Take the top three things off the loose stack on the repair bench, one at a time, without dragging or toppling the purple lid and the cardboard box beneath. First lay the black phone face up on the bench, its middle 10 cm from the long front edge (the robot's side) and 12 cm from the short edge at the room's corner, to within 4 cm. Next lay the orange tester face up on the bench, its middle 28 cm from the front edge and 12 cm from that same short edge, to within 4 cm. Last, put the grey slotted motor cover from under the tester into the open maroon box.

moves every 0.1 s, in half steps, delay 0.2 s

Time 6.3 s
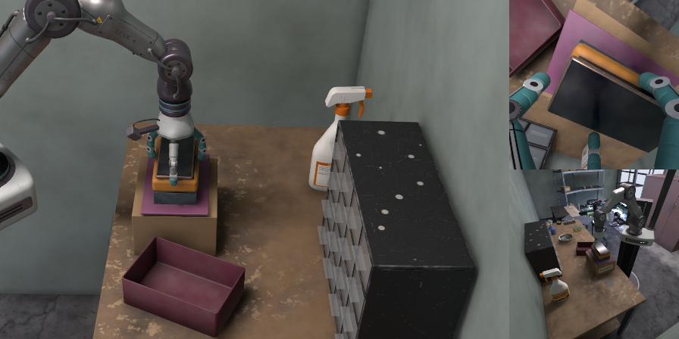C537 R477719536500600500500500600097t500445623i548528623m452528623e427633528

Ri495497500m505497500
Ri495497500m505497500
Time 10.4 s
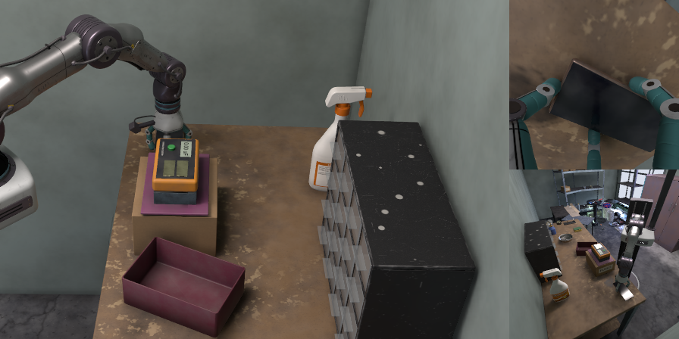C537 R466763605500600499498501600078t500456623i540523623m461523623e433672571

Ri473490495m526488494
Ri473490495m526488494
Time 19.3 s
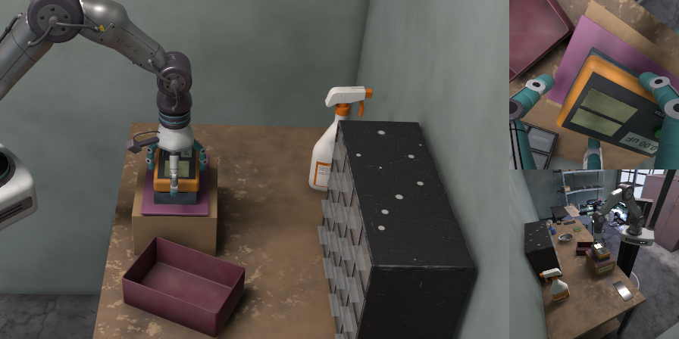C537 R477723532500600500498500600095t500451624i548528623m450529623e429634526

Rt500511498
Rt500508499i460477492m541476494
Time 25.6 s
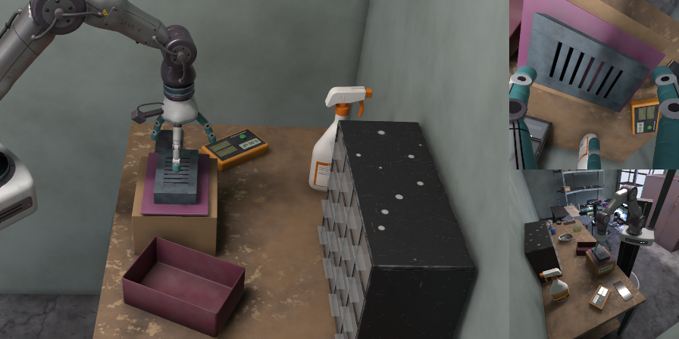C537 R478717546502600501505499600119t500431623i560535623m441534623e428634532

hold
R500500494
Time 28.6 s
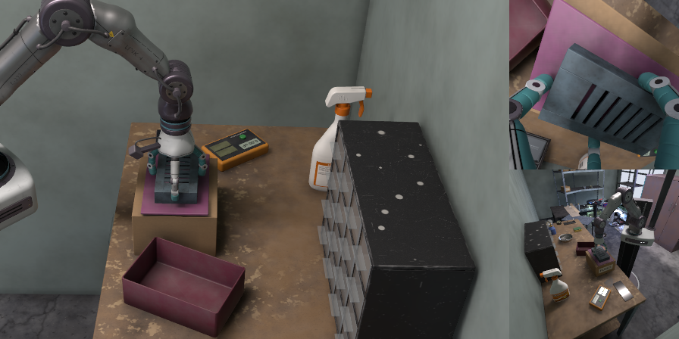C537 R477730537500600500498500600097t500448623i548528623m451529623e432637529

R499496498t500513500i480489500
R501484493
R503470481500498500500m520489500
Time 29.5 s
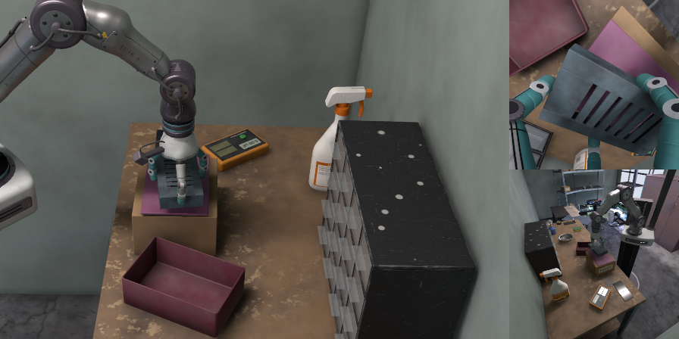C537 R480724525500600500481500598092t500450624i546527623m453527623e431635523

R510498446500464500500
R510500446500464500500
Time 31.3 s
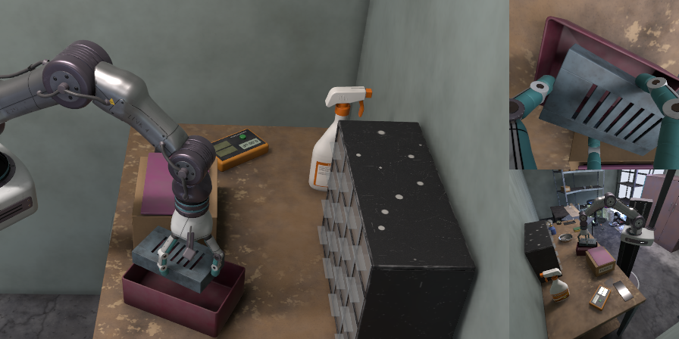C537 R488737486500600500413500550092t500450624i546527623m453527623e441650502

R506528510
R506544508499498498500
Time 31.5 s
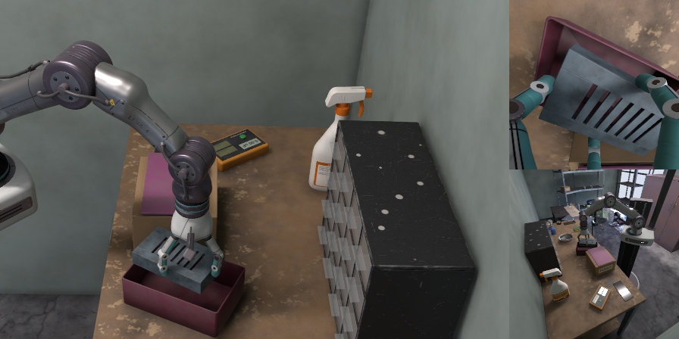C537 R488738487500600500413500549092t500450624i546527623m453527623e442651502

R502556504
R498560501
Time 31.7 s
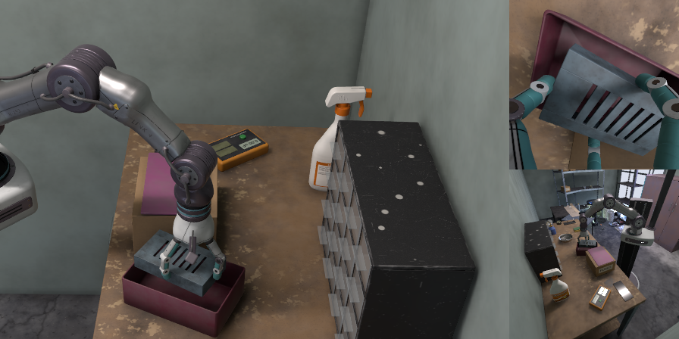C537 R489741487500600500413500549092t500450624i546527623m453527623e442652502

R500558500
R500550500
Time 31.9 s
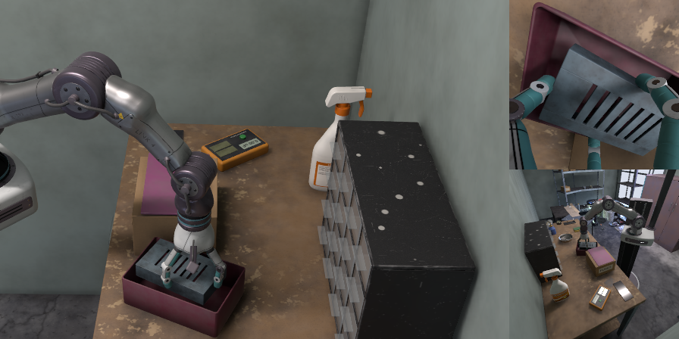C537 R489748488500600500412500548092t500450624i546527623m453527623e444655502

R498540501
R498528501
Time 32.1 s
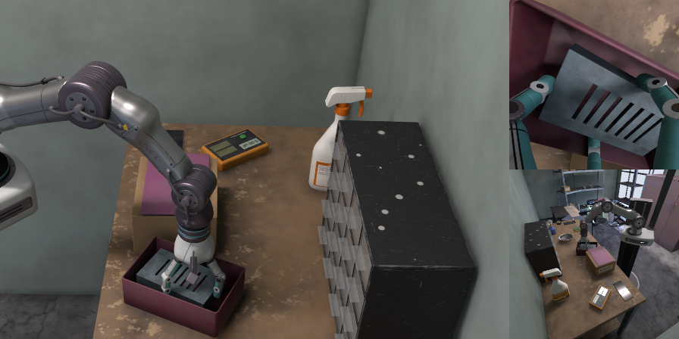C537 R489754488500600500412500548092t500450624i546527623m453527623e446659501

R498516501
R498506501
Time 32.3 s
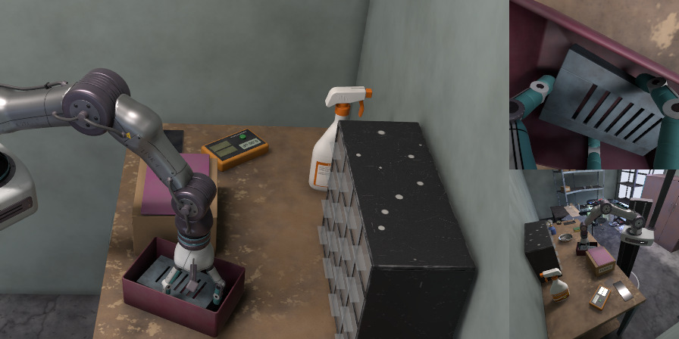C537 R489758488501600500412501548092t500450624i546527623m453527623e448662501

R498504501
hold
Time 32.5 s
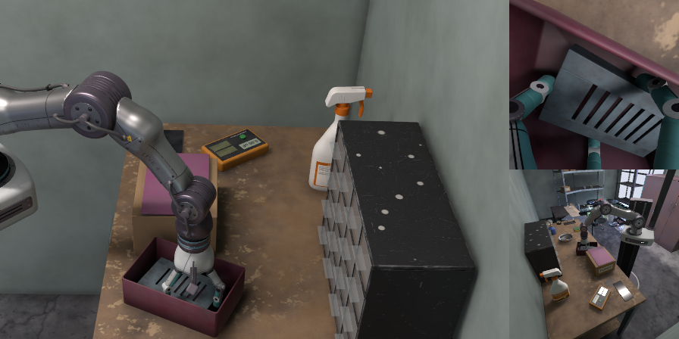C537 R489759488501600500412501548092t500450624i546527623m453527623e448663500

hold
Rt500506500i490494501m510494501
R498502501t500499500i500500501m500500501
R498500501t500498500i502501500m498501500
R500498500t500496500i503502500m497502500
R501486502t500496500i503502500
R499470503m498501500
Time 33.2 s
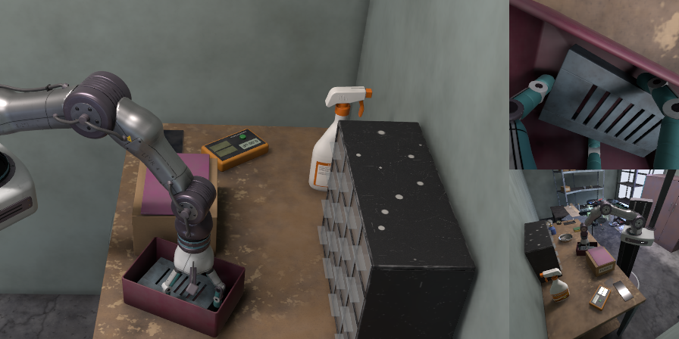C537 R489759488500600500412500548095t500449623i548528624m451528624e448663500

R498452501t500496500i501500500m500500499
R498440501m501500500
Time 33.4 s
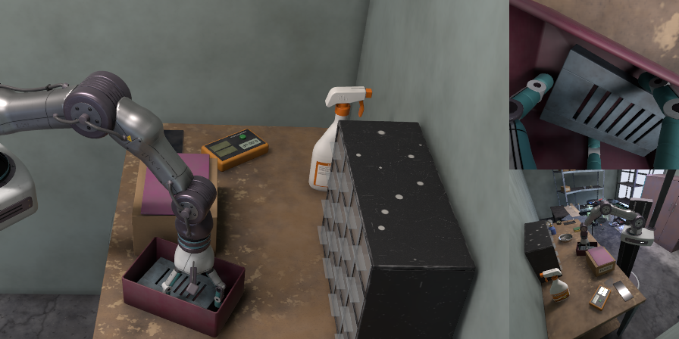C537 R489758488501600500412501548099t500446624i549528624m450529624e448662500

R498430501
R498424501
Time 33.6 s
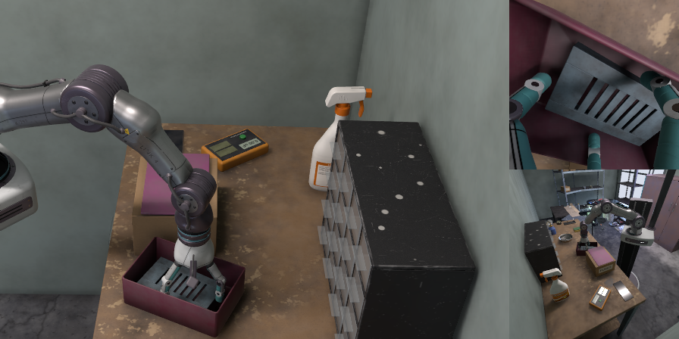C537 R489754488501600500412501548102t500445624i550529624m449529623e446659501

R498426501m499500500
R498432501t500499500
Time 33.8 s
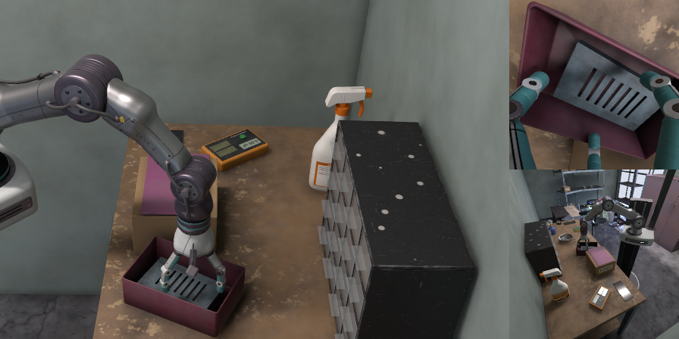C537 R489746488501600500412501548102t500443624i550529624m450529623e444655502

R498442501
R498452501
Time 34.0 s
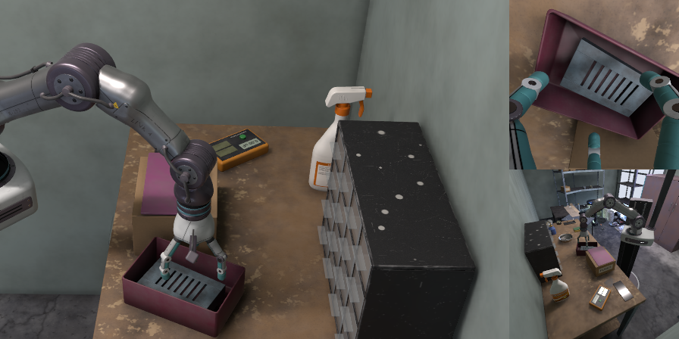C537 R489738488501600500412501548102t500442624i550529624m450529623e442650502

R501466502
R501476502
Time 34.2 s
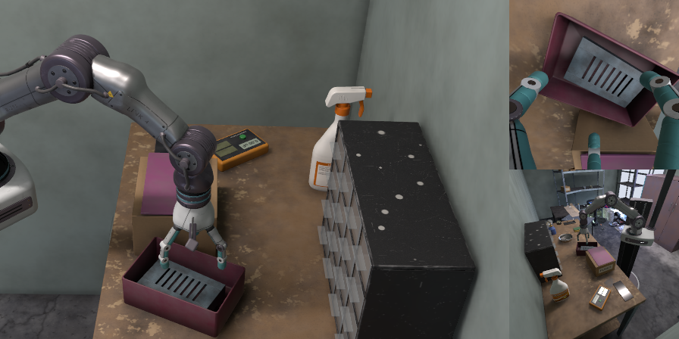C537 R489732488501600500412501548103t500442624i550529624m450529623e440647503

R500488500
R498496501
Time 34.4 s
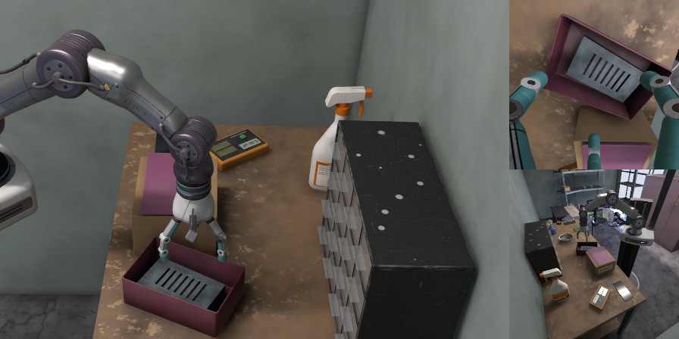C537 R489728488501600500412501548103t500442624i550529624m450529623e439646503

hold
hold
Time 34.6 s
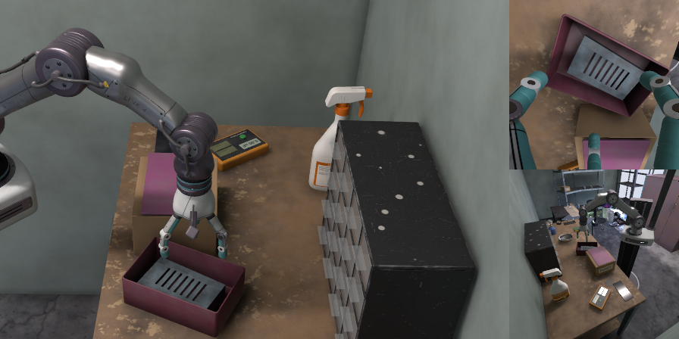C537 R489726488501600500412501548103t500441624i550529624m450529623e438646503

hold
hold
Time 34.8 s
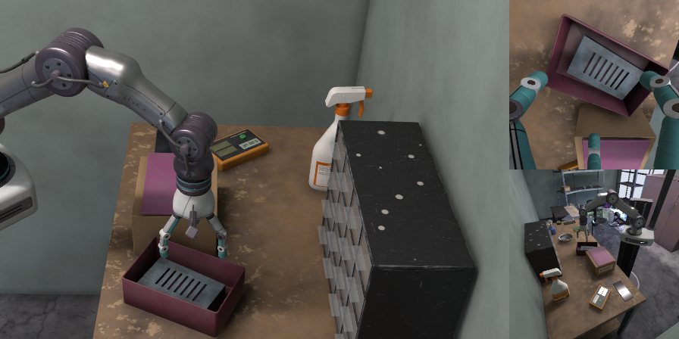C537 R489726488501600500412501548103t500441624i550529624m450529623e438645504

hold
hold
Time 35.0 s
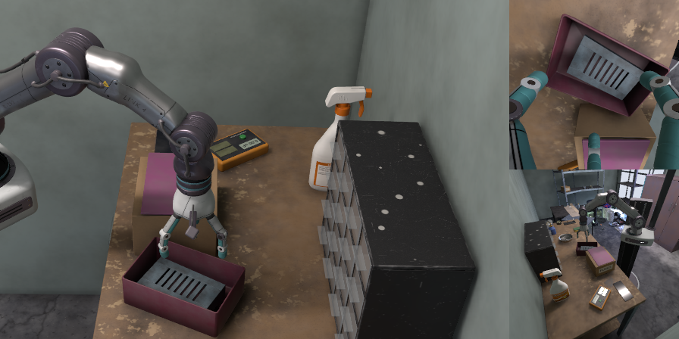C537 R489726488501600500412501548103t500441624i550529624m450529623e438645504

hold
hold
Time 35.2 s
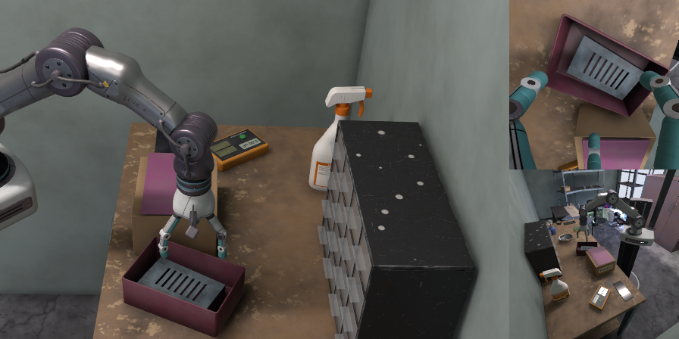C537 R489726488501600500412501548103t500441624i550529624m450529623e438645504

hold
hold
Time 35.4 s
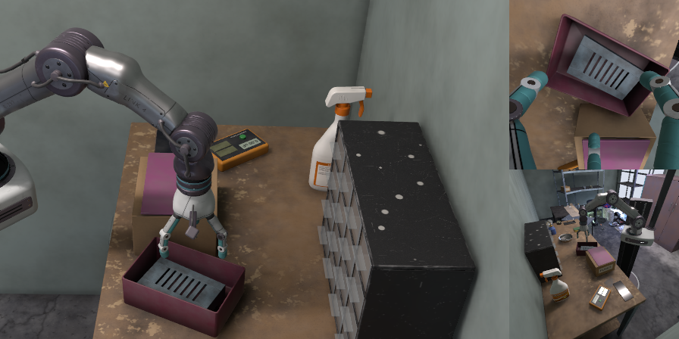C537 R489726488501600500412501548103t500441624i550529624m450529623e438645504

done
